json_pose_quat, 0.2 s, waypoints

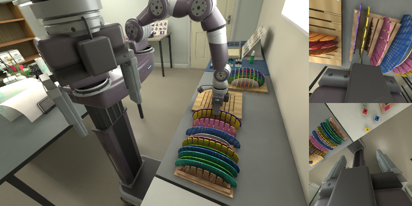R 290 -353 476, 0 0 -100, -43 -90 0, 94. L 463 151 101, 0 0 -100, -6 -100 0, 10. Base. Camera 451 -490 613, -39 72 -58, 91 39 -13
{"right": {"position": [0.290, -0.353, 0.476], "rotation": [0.001, -0.976, 0.219, 0.003], "gripper": 0.094}, "left": {"position": [0.463, 0.151, 0.101], "rotation": [0.001, 1.000, -0.030, 0.002], "gripper": 0.010}, "base": [0.000, 0.000, 0.000]}

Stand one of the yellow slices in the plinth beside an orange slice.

{"left": {"gripper": 0.000}}
